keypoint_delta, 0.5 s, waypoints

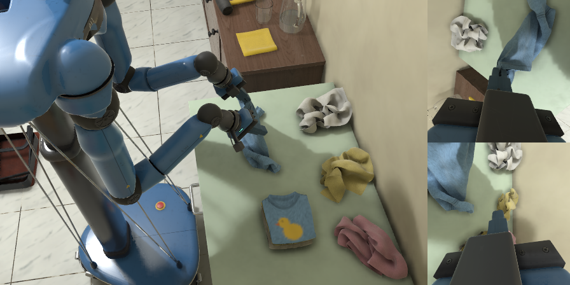R 103 1168 886, 73 65 23, 62 -76 19, 0. L 55 1171 1029, 56 83 8, -79 55 -28, 3. Base. Camera 2172, -4 81 58, 100 5 0

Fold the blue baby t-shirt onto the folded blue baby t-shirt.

R493497485483519500515480512 L506475501514490503506493499 B500500500
